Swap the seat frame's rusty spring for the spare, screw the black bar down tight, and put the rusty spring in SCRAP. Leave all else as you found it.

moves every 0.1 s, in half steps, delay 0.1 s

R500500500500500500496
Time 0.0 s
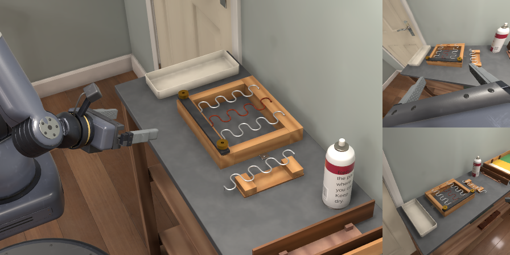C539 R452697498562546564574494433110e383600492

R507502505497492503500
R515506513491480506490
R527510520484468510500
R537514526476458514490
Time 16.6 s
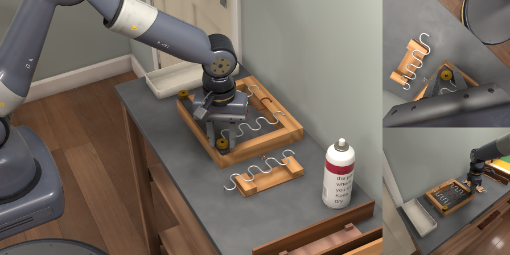C539 R495731516500600500408500539034e431618508

R500500500502618500500
R500498498500616500500
R500498498500618502500
R498498500502620502500
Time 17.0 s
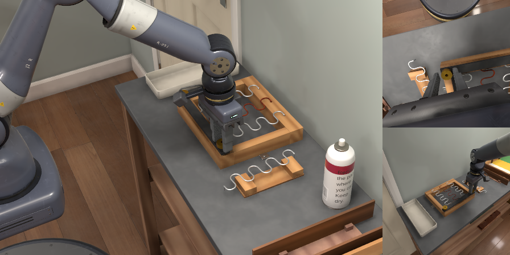C539 R495731516500600500472500596034e431618508

R498500500502618500500
R498500500500616500500
R500498500500618500500
R500498498500620500500
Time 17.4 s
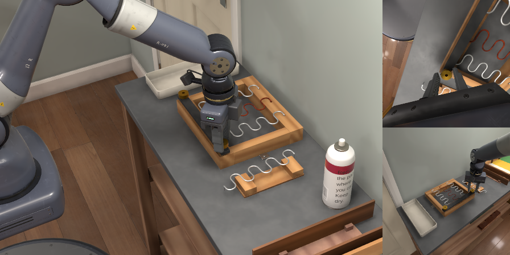C539 R495731517500600500557500582034e431618508

R500498498502618500500
R498500500502620502500
R498500500502616502500
R500500498500616500500
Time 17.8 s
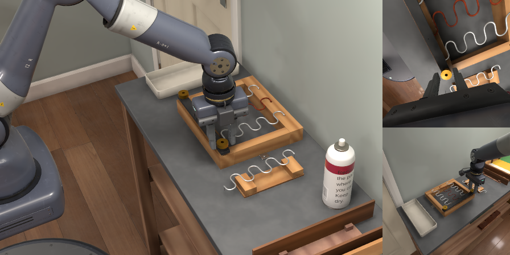C539 R495731517500600501600500508034e431618508

R500498498500618500500
R498498500500620500500
R498498500500620500500
R498498500500612500478
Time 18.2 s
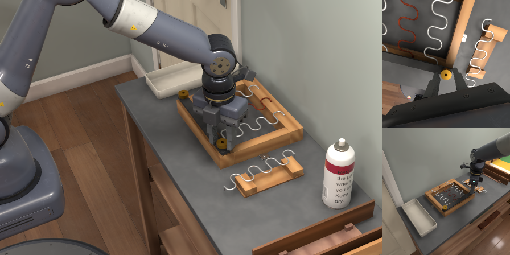C539 R495731517500600500570500428034e431618508

R500498498502570500500
R500500498
hold
R500500498500492500500
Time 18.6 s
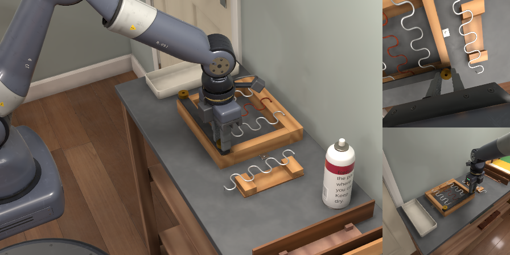C539 R495731517500600500544500410025e431618508

R500500498498450500500
R500500498498406500500
R500498498500388498500
R500498498500382498500
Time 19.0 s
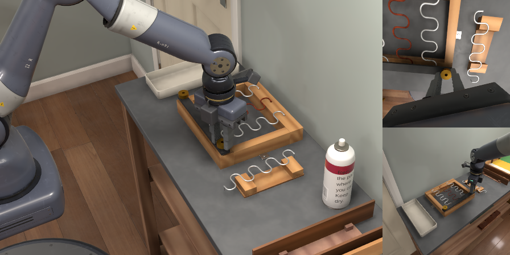C539 R495731517500600500586500449025e431618508

R500498498500382498500
R500498498498382498500
R500498498498380498500
R498498498500380498500
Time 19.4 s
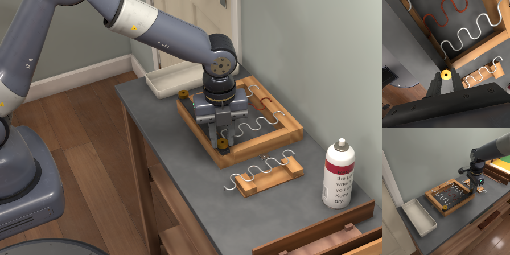C539 R495730517500600500594500534025e431618508

R498498498500380498500
R498498498500382498500
R498496498500382498500
R498496498500382500500
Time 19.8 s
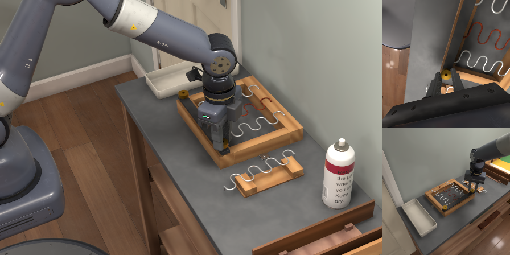C539 R496730517500600500532500595025e431618508

R498496498500382500500
R498496498500382500500
R498496498500382498500
R498496498500382498500
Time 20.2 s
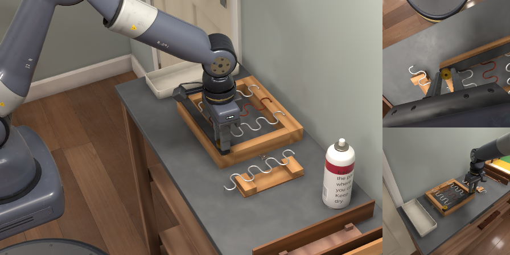C539 R496730517500600500457500590025e431618508

R498496498498382498500
R498496498498382498500
R498496498498380498500
R500494498498382498500
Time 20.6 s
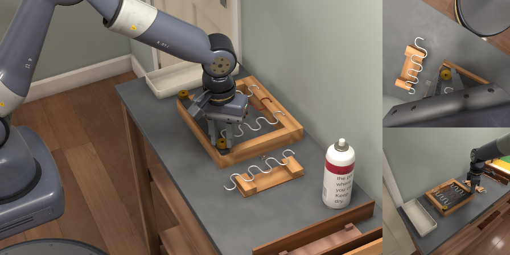C539 R495730517500600500401500513025e431618508

R500494498500382498500
R500494498500382498500
R500494498500382498500
R500494498500382498500
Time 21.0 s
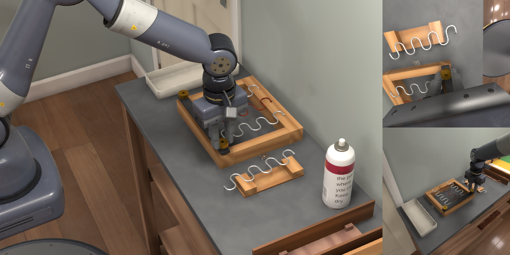C539 R495730517499600500427500432025e431618508

R500494498500382498500
R500494498500388498500
R500494498500432498500
R500498498500476498500
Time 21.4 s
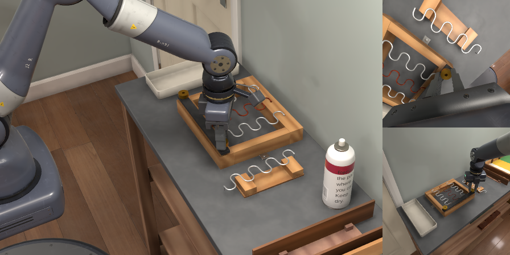C539 R495730517500600500492500400025e430618508

hold
R500498498500500500500
hold
R500498498500502500500
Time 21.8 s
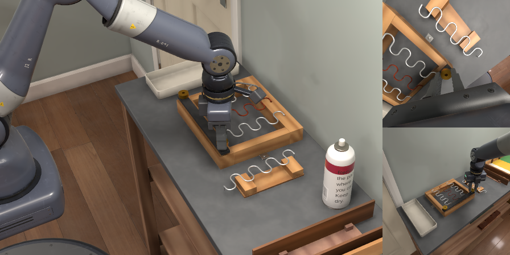C539 R495730516500600500494500400025e430618508

R499488496500518500500
R500478490500540500500
R501482469500566500500
R503494452500586500500
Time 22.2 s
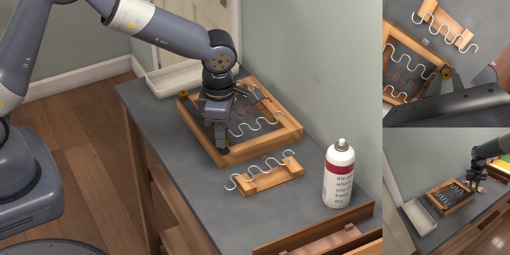C539 R496727513500600500465500406025e429617506

R503506452500594500500
R501518461500594500500
R499540478500576500500
R500558492500556500500
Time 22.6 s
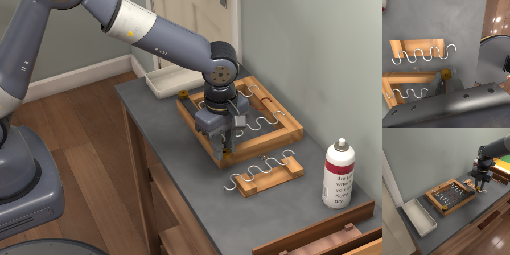C539 R496731505500600500416500446025e432618503

R500560500500530500500
R500548500
R498532500
R498520500500500500500
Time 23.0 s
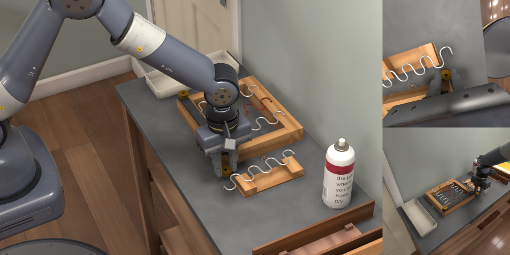C539 R496742505500600500409500458025e437623503

hold
hold
R498502500500500500510
R498502500500500500509
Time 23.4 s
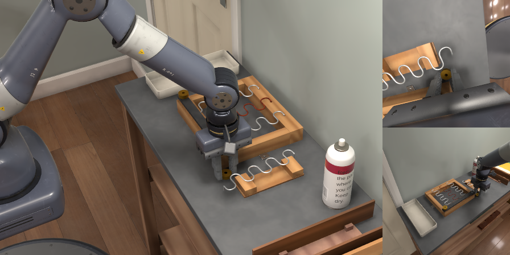C539 R496744505500600500409500458032e438624503

hold
hold
R500494498
R500472498
R500446500500504500500
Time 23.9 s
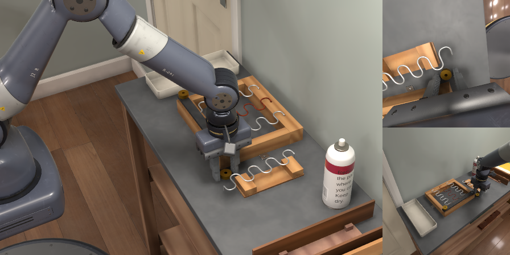C539 R496743505500600500409500458034e437623503

R498432500500526500500
R498428502500554500500
R493446516500580500500
R487468532502600500500
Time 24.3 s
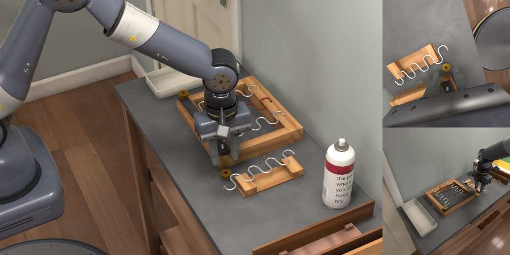C539 R496729506500600500401500485034e430617503

R480486546502610500500
R478494554500612502500
R476498557500610502500
R476498557502610500500
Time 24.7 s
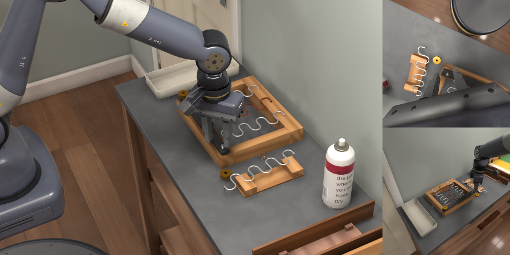C539 R492726516500600500421500561034e426615508

R478498556502610500500
R476500557502610502500
R476498557502612502500
R478498554502610502500
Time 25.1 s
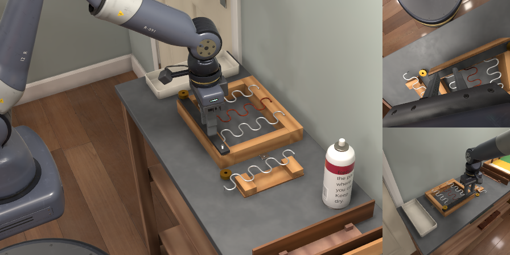C539 R487726529500600500492500600034e423614513

R478498554500610502500
R476498555500610502500
R476498557502610500500
R478498554502610500503
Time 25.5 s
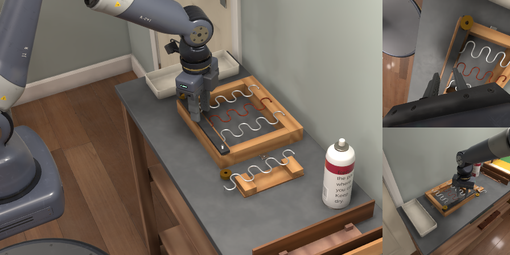C539 R482726541500600500568500574034e421613519

R478498554500612502500
R476498557500612502500
R476498557502612500500
R478498554502608500500
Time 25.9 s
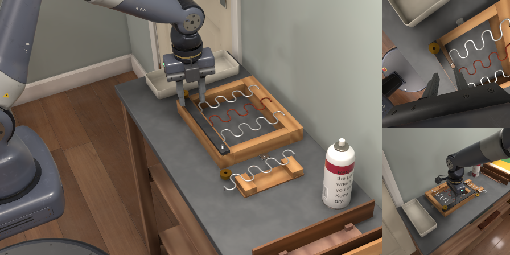C539 R478726554500600500600500500037e419614524

R479498550502600502500
R483498543500586502500
R488498529500560500500
R491500516500536500500
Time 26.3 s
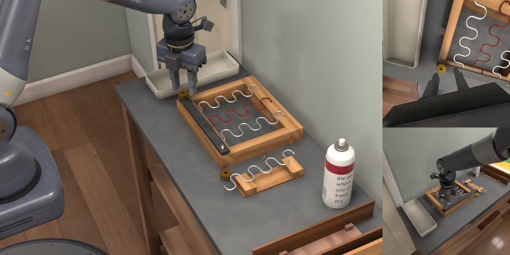C539 R474725564500600500577500437037e418614528

R495500505500516500500
hold
hold
R500498498
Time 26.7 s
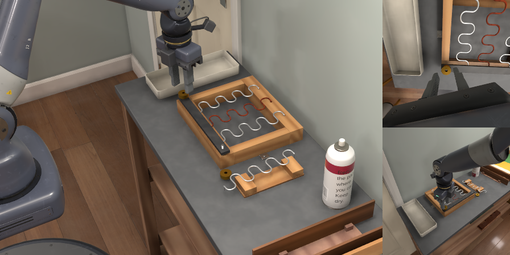C539 R473726565500600500570500429037e418614529

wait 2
R500512500
R502524500
R500528498
R500520498502500500475
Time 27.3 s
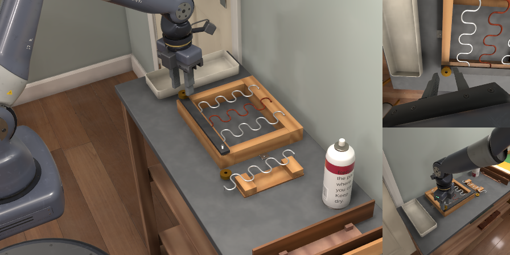C539 R473729565500600500570500429037e420616530

R500510498
R500502498500500500500
hold
R500500498500492500500
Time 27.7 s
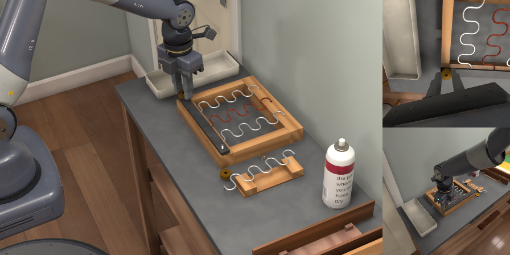C539 R473731565500600500570500429025e420616530

R500500498500452498500
R500500498500410498500
R500500498500392498500
R500500498500388498500
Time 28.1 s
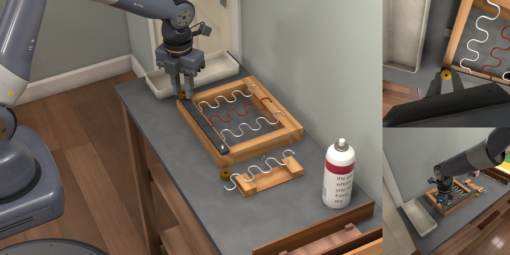C539 R473731565500600500594500466025e420616530

R500500498500386498500
R500500498500388498500
R500500498500388498500
R500500498500388498500
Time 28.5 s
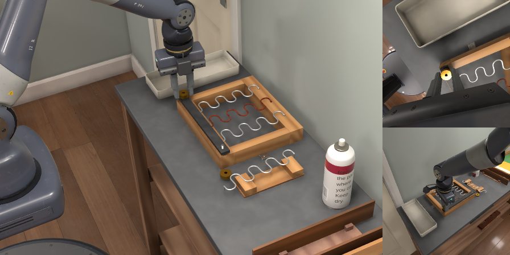C539 R473731565500600500588500547025e420616530

R500500498500388498500
R500500498500388498500
R500500498500388498500
R500500498500388500500
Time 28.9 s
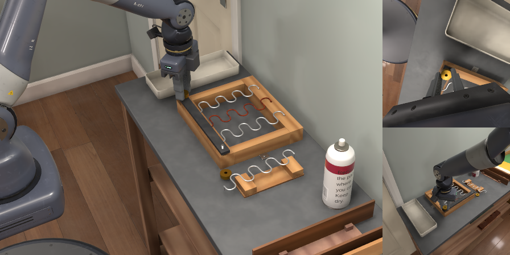C539 R473731565500600500523500597025e420616530

R500500498500386500500
R500500498500386500500
R500500498500386498500
R500500498500388498500
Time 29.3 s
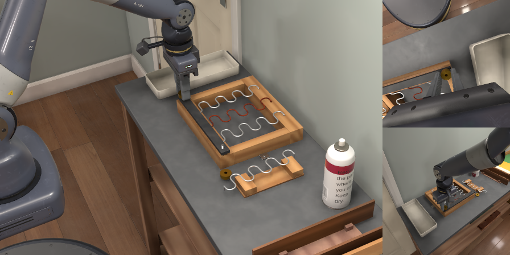C539 R473731565500600500443500582025e420616530

R500500498500388498500
R500500498500388498500
R500500498500386498500
R500500498500388498500
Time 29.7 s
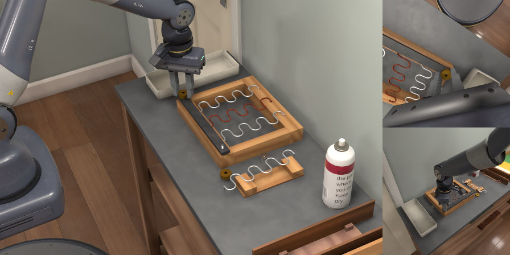C539 R473731565500600500401500512025e420616530

R500500498500388498500
R500500498500388498500
R500500498500388498500
R500500498500386498500
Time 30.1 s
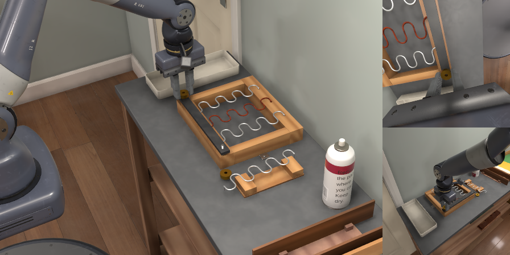C539 R473731565499600500425500434025e420617530

R500500498502388498500
R500500498502388498500
R500500498500388498500
R500500498500396498500
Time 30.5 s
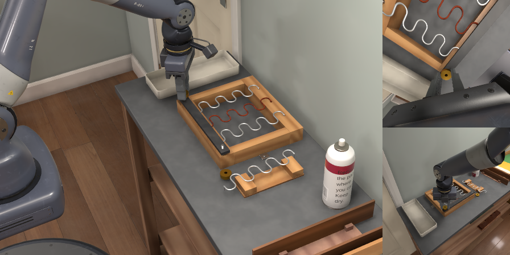C539 R473731565500600500489500401025e420616530

R500500498500432500500
R500500498500476500500
hold
hold
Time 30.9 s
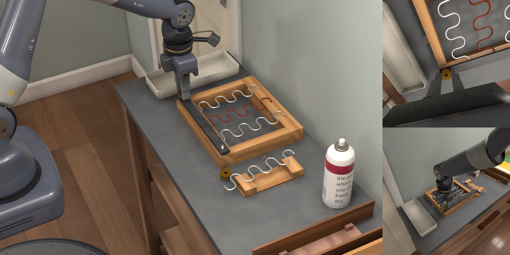C539 R473731565500600500539500408025e420616530

R500500498500500500510
hold
hold
hold
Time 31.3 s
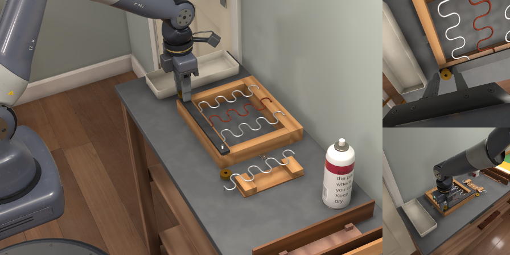C539 R473731565500600500539500408035e420616530

R500498498500528500500
R500498498500574500500
R500498500500606500500
R498498500500618500500
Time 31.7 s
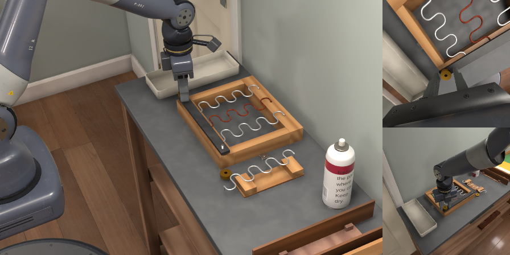C539 R473731565500600500494500400035e420616530

R498498498502620500500
R500498498502618500500
R500498498500618502500
R500500500500618502500
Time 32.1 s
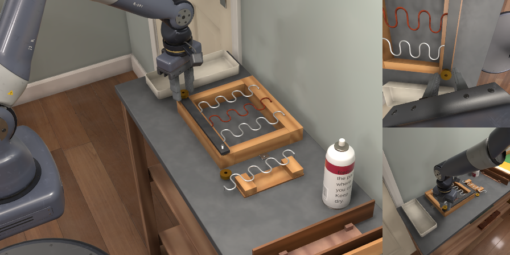C539 R473731565500600500418500443035e420616530

R500500500500618502500
R500500498500620500500
R500498498500620500500
R498498498500618500500
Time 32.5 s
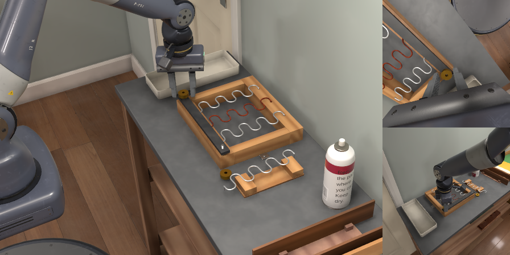C539 R473731565500600500404500528035e420616530

R500498498502616502500
R500498498502620502500
R500498498500620502500
R498500500500616500500
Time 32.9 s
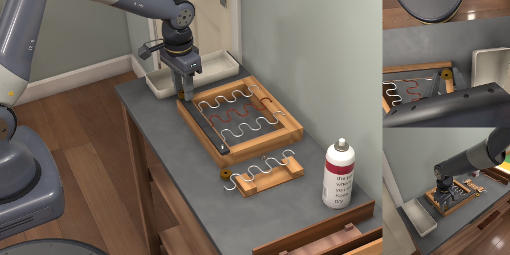C539 R473731565500600500450500587035e420616530

R500500500500618500500
R500498498500618502500
R500498498500618502500
R498500498500618500500
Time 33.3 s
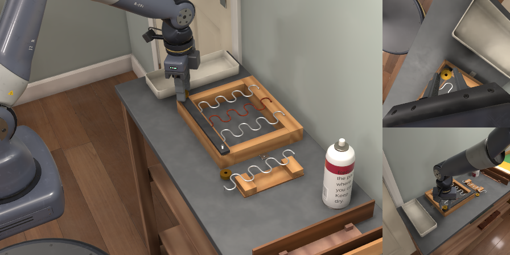C539 R473731565500600500546500589035e420616530

R498500498500618500500
R500498498502618500500
R500498498502618500500
R500498498500620502500
